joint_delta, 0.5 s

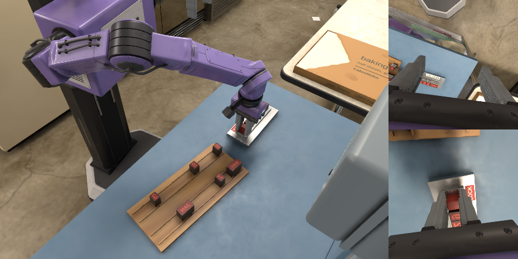R joints 119 -2 40 73 -20 -70 -13, 550 -8 47, 0 0 -100, -98 19 0, 23. L joints 153 55 71 127 0 -121 111, 298 169 310, 0 0 -100, 0 100 0, 94. Torso joints 652. Camera 698 -629 773, -30 57 -76, 88 47 0

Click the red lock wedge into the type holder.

R486497495494492513495477 L497499499497498500498500
